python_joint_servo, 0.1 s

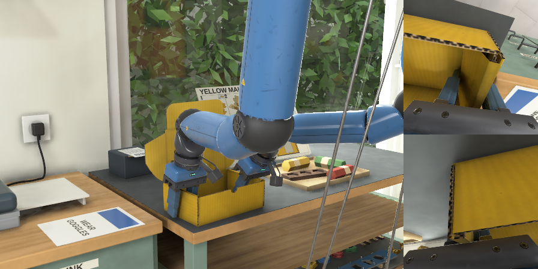R joints -22 -6 90 -16 -53 31, 488 -101 886, 56 -1 -83, 3 100 1, 14. L joints -17 3 84 -4 -74 16, 491 104 881, 24 -1 -97, 3 100 0, 40. Torso joints 845. Base. Camera -390 766 1283, 76 -63 -19, -64 -77 -1
right.servo_j([-0.391, -0.110, 1.564, -0.284, -0.925, 0.538])
right.gripper.move(0.014)
left.servo_j([-0.295, 0.057, 1.468, -0.061, -1.286, 0.274])
left.gripper.move(0.040)
torso.move(0.845)
base.move(0.000, 0.000, 0.000)

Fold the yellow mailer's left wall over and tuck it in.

right.servo_j([-0.394, -0.112, 1.537, -0.313, -0.883, 0.570])
right.gripper.move(0.013)
left.servo_j([-0.292, 0.064, 1.461, -0.065, -1.294, 0.271])
left.gripper.move(0.000)
